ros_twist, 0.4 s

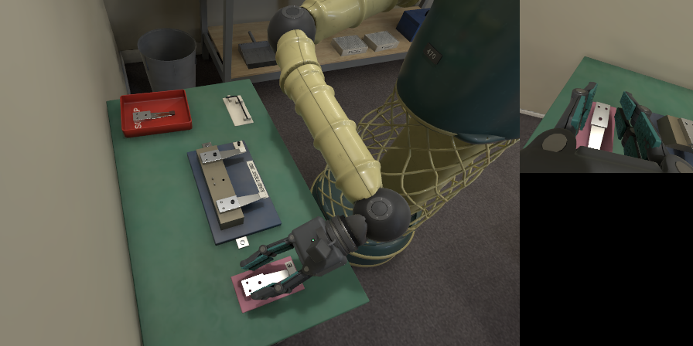R 788 394 69, 85 5 -53, 6 -100 0, 42. Camera 891 522 605, -26 -52 -81, -95 30 11

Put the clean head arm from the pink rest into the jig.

twist: {linear: {x: 0.000, y: -0.001, z: -0.037}, angular: {x: 0.00, y: 0.00, z: 0.00}}
gripper: {position: 0.042}
